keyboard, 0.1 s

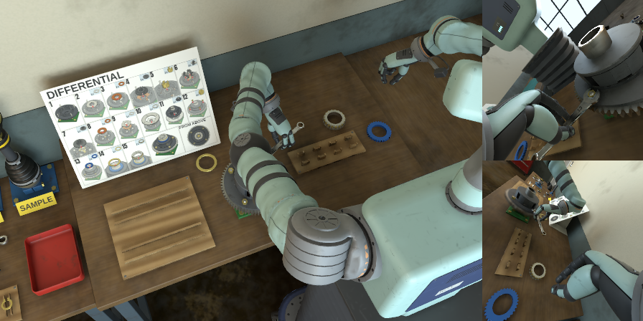R 387 977 849, 0 100 0, -97 0 23, 0, tips 12 30 105, 13 48 106, 5 37 63. L 95 1089 722, 8 100 -6, -69 10 72, 10, tips 12 -27 104, 17 -50 105, 3 -50 105. Base. Camera 1180, -1 85 52, 100 1 0

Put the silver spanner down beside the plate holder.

L> d1 s1 e2 x10
